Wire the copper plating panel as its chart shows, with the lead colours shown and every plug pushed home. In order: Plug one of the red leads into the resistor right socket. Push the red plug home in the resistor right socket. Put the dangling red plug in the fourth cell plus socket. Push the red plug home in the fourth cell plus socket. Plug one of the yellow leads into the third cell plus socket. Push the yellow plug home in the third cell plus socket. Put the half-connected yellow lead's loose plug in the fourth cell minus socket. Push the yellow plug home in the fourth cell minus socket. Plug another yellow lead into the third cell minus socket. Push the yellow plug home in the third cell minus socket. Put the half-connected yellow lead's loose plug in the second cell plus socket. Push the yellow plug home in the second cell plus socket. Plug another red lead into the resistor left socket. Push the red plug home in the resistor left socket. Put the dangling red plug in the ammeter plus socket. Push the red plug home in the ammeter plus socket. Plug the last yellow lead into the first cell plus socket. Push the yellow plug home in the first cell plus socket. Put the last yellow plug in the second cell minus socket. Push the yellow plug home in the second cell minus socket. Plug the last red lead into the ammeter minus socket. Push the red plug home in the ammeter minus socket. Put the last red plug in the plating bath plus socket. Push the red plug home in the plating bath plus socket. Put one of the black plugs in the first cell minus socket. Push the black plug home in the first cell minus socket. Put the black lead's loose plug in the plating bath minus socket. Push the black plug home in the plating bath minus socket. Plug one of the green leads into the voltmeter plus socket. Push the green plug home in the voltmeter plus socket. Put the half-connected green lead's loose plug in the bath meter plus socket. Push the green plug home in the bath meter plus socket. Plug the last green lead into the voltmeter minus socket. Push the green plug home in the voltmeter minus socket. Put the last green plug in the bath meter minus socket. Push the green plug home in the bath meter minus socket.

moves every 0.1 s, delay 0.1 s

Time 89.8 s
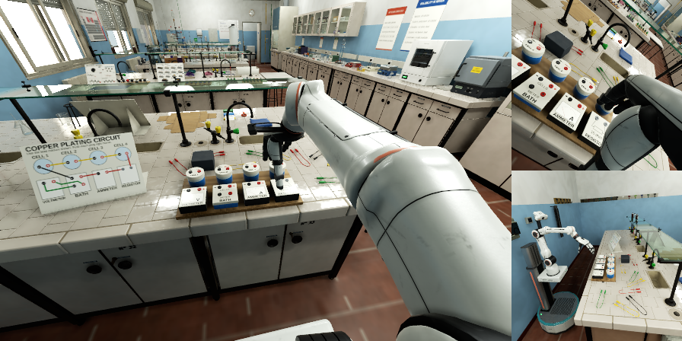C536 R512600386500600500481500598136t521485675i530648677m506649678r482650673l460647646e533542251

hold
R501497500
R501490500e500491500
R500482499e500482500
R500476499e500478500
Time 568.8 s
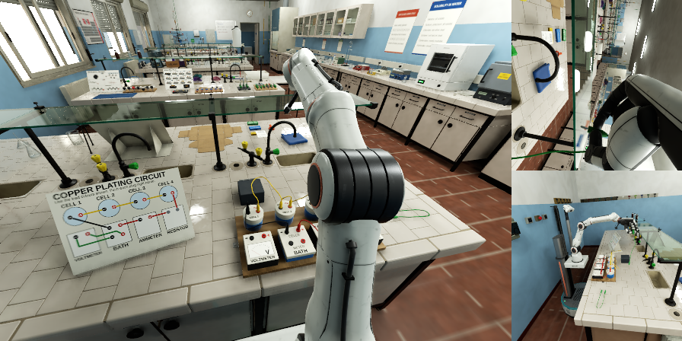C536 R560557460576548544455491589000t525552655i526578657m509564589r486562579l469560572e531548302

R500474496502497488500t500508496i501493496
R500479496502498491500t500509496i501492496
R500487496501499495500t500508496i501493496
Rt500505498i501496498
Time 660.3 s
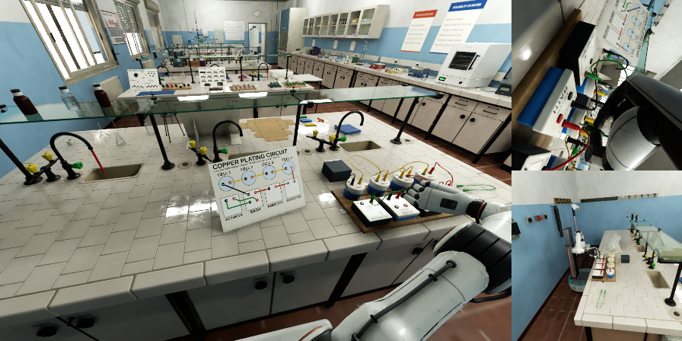C536 R668648408513538591401496516000t525553655i526578656m510564589r486561580l469559572e603591302

R499501499500500498500
R499504499501499497500
R499505499501499497500
R499504499501499497500
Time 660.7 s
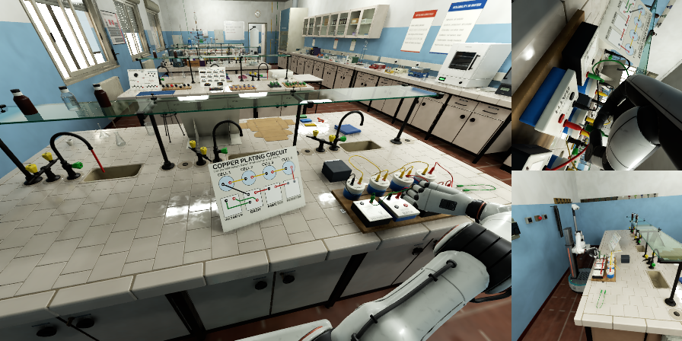C536 R668649408513537592401499515000t525553655i526578657m510564589r486561580l469559572e603591302

R499503499502499497500
R499504499502499497500
R499505499501499498500
R499505499501499498500
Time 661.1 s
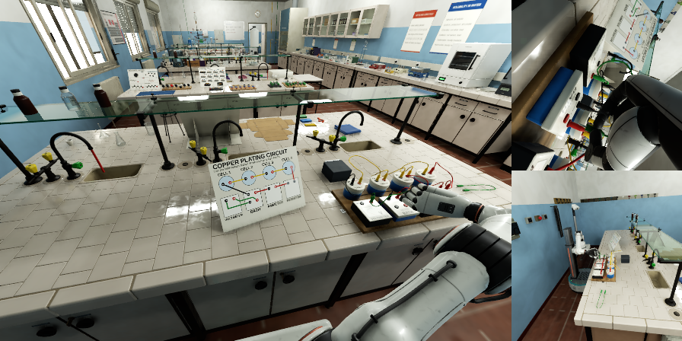C536 R668651408514534593401503514000t525553655i526578657m510564589r486561580l469559572e603592302

R499505499501500498500
R499504499
R498504499500500499500
R499504500
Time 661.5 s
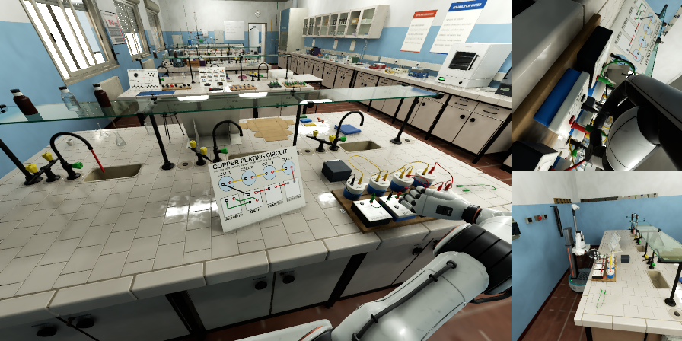C536 R668653407514533593401504513000t525553655i526578657m510564589r486561580l469559572e603592302

R499504500
R499503499
R499503499
R499503499
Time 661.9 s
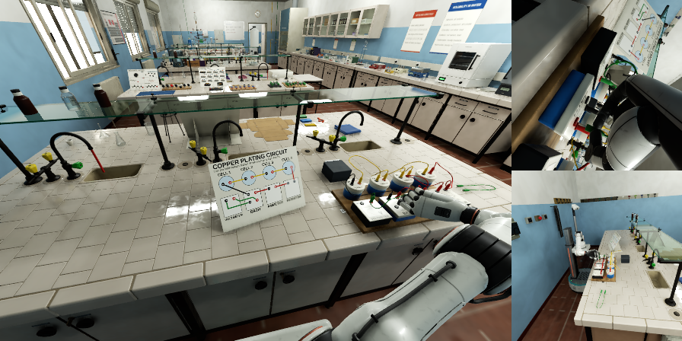C536 R668656407514533593401505513000t525553655i526578657m510564589r486561580l469559572e604593302

R499503500
hold
R499501499
R499502499
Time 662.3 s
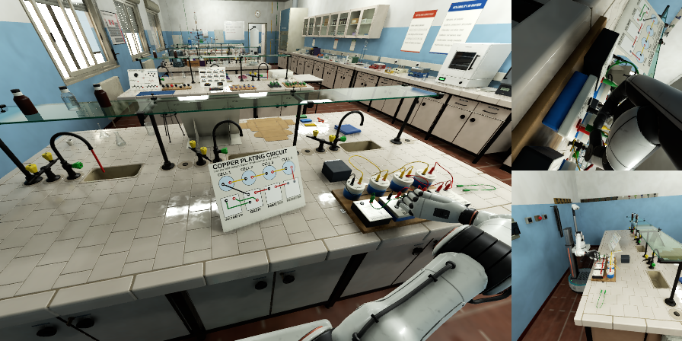C536 R668657408514533593401505513000t524553655i526578657m510564590r486561580l469559572e604593303

R500502499
R500502500i501495498
Rt501506498i501494498
Rt501507497i501493497
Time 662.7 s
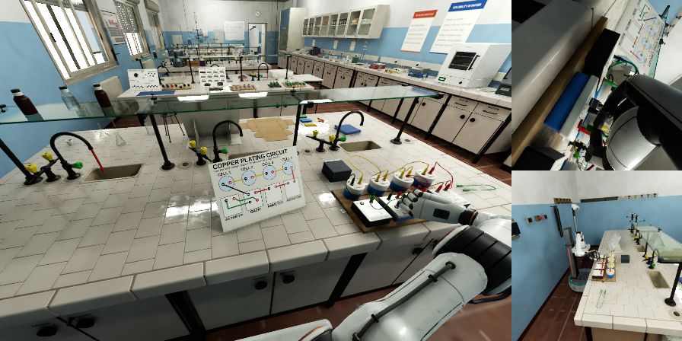C536 R668658408514533593401505513000t524553655i526578657m510564590r486561580l469559572e604594303

R499501499i501492496
Rt501509496i501491495
Rt502510496i502490495
R499502498m500500499
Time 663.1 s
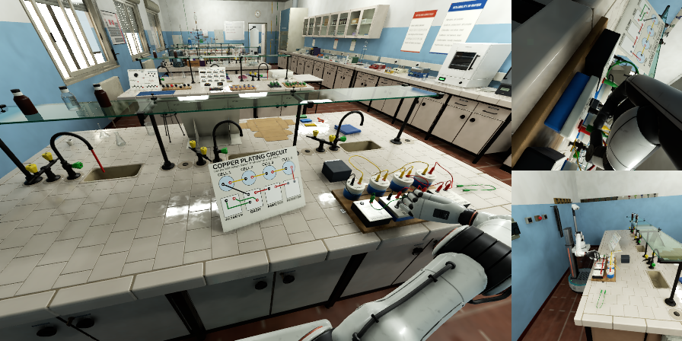C536 R668658407514533593401505513000t523553655i526578657m510564590r486561580l469559572e604594303

R499503497
R499504497
R499506499
R499507499
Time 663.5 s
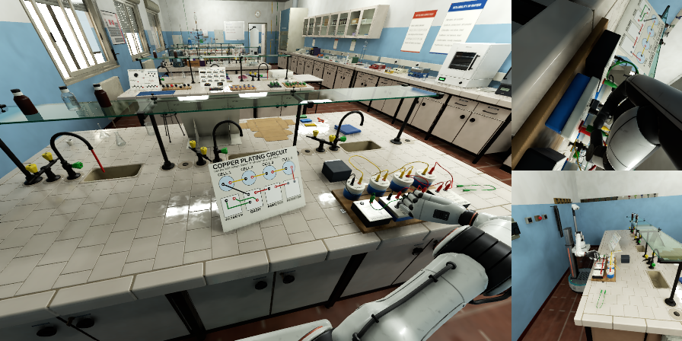C536 R668659407514533593401505513000t523554655i526579657m510564589r486561580l469559572e604594302

R499507499
hold
hold
hold
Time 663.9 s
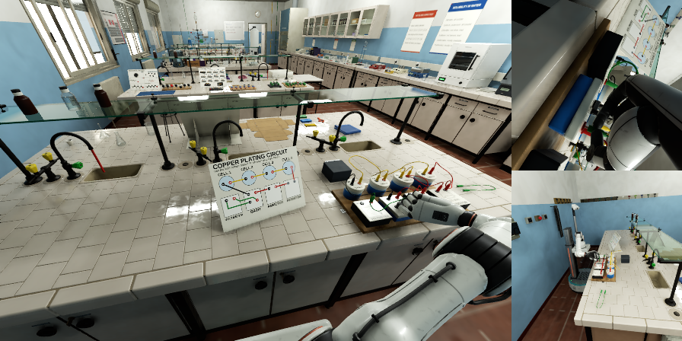C536 R668660407514533593401505513000t522554655i526579658m510564589r486561580l469559572e605594303

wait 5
R499503499
R499502499t502506497i501493496m499499504r500499502l501499502
R499501499t502500499i500500498m499497510r500497509l501499505
R499499499t502496500i500505499m500499509r500498507l502496508
